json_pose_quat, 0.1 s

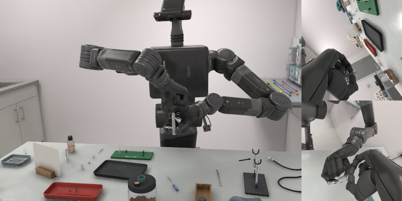R 437 -35 219, -2 5 -100, -59 81 5, 0, tips 18 38 107, 21 51 108, 7 44 63, -10 41 57, -22 41 52. L 446 -45 151, 91 -33 -24, 34 94 1, 0, tips 18 -35 106, 19 -55 108, 7 -45 62, -10 -43 56, -22 -42 51. Base. Camera 1378 -68 502, -97 -5 -24, -4 100 -4
{"right": {"position": [0.437, -0.035, 0.219], "rotation": [0.004, 0.308, -0.951, -0.026], "gripper": 0.000, "thumb": [0.018, 0.038, 0.107], "index": [0.021, 0.051, 0.108], "middle": [0.007, 0.044, 0.063], "ring": [-0.010, 0.041, 0.057], "little": [-0.022, 0.041, 0.052]}, "left": {"position": [0.446, -0.045, 0.151], "rotation": [0.608, 0.140, 0.775, -0.104], "gripper": 0.000, "thumb": [0.018, -0.035, 0.106], "index": [0.019, -0.055, 0.108], "middle": [0.007, -0.045, 0.062], "ring": [-0.010, -0.043, 0.056], "little": [-0.022, -0.042, 0.051]}, "base": [0.000, 0.000, 0.000]}

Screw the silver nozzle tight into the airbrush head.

{"right": {"position": [0.436, -0.035, 0.219], "rotation": [0.006, 0.377, -0.926, -0.026], "thumb": [0.018, 0.036, 0.107], "index": [0.021, 0.053, 0.108], "middle": [0.007, 0.045, 0.064], "ring": [-0.009, 0.041, 0.057], "little": [-0.021, 0.040, 0.052]}, "left": {"position": [0.446, -0.044, 0.151], "rotation": [0.607, 0.140, 0.775, -0.105], "thumb": [0.020, -0.055, 0.095], "index": [0.024, -0.035, 0.091], "little": [-0.022, -0.042, 0.050]}}
